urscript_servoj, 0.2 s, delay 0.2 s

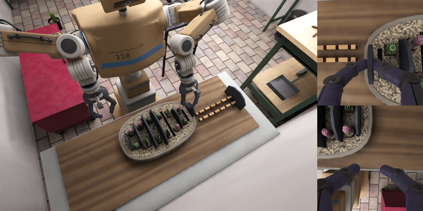R joints 150 34 -118 123 -70 29 -96, 367 -249 222, 24 0 -97, 0 -100 0, 31, tips 0 -24 146, 0 24 147. L joints 128 9 -112 100 -71 5 -90, 480 132 162, 45 6 -89, 3 -100 -6, 1, tips 0 9 145, 0 -9 146. Torso joints 458. Base. Camera 729 -197 872, -40 23 -89, 46 89 3
servoj([2.6171, 0.6020, -2.0572, 2.1420, -1.2209, 0.5046, -1.6678]) # right
rq_move(193) # right
set_thumb([0.000, -0.024, 0.146]) # right
set_index([0.000, 0.024, 0.147]) # right
servoj([2.2254, 0.1508, -1.9617, 1.7406, -1.2455, 0.0868, -1.5698]) # left
rq_move(252) # left
set_thumb([0.000, 0.009, 0.145]) # left
set_index([0.000, -0.009, 0.146]) # left
set_torso([0.458])
set_base([0.000, 0.000, 0.0000])

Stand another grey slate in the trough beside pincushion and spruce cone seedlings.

servoj([2.6186, 0.6021, -2.0566, 2.1407, -1.2213, 0.5067, -1.6689]) # right
rq_move(192) # right
set_thumb([0.000, -0.023, 0.146]) # right
servoj([2.2332, 0.0676, -2.0153, 1.7202, -1.1786, 0.0971, -1.5089]) # left
rq_move(255) # left
set_thumb([0.000, -0.012, 0.133]) # left
set_index([0.000, 0.024, 0.125]) # left
set_base([0.000, 0.000, -0.0002])
